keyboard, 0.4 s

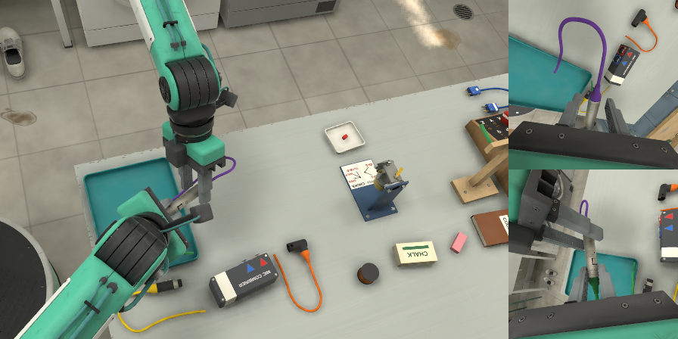R -21 804 359, 20 75 63, 63 40 -67, 17. L 21 806 404, 11 92 -38, 63 -36 -69, 40. Camera 988, 13 86 49, 99 -15 0

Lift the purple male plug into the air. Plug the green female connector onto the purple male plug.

R> x17 L> a1 r8 w3
